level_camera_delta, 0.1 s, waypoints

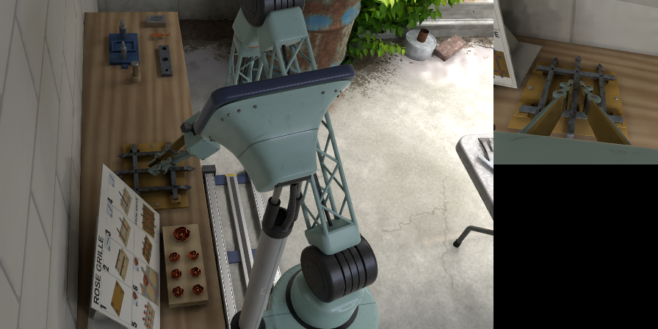R -143 1395 1115, -70 70 -11, -16 -1 99, 13. Base. Camera 2185, 9 77 63, 99 -11 0

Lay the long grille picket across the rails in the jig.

R500502500500499500487 B499500500
